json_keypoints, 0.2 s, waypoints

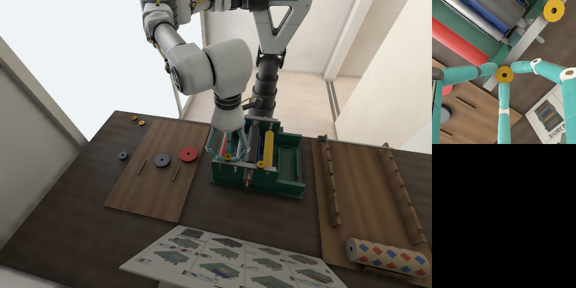R 665 -99 161, 1 1 -100, 99 13 1, 20, tips 0 -16 199, 15 8 199, -14 8 199. Base. Camera 1005 -40 644, -61 -17 -77, -22 97 -4
{"arm": {"points": [663.5, -100.4, 280.7, 644.7, -101.4, 160.5, 684.7, -96.1, 160.9], "thumb": [0.0, -16.2, 198.9], "index": [15.2, 8.2, 199.2], "middle": [-13.9, 8.3, 198.5]}, "base": [0.0, 0.0, 0.000]}

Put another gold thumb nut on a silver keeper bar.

{"arm": {"points": [663.2, -100.6, 277.4, 651.6, -100.2, 157.2, 676.9, -96.8, 157.5], "thumb": [0.0, -7.8, 196.5], "index": [1.5, 1.0, 194.3], "middle": [-1.9, 1.9, 194.4]}, "base": [0.0, -0.1, 0.000]}
